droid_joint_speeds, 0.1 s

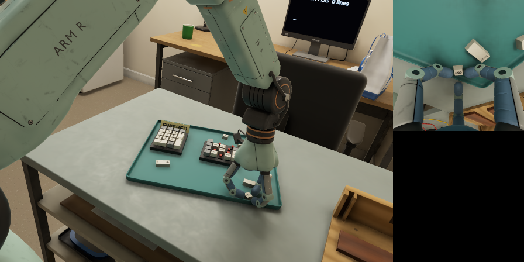R joints 109 46 99 1 43 51, -244 -466 12, -12 12 -98, -95 -31 8, 25, tips 0 -20 133, 18 10 132, -18 10 133. Torso joints 191. Base. Camera -318 62 468, 35 -79 -50, -88 -46 12

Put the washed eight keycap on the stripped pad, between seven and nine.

[0.00, 0.00, 0.00, 0.00, 0.00, 0.00, 0.87, 0.000, 0.013, 0.000, -0.013, -0.007, 0.001, 0.014, -0.005, 0.001, 0.000, 0.000, 0.000, 0.00]
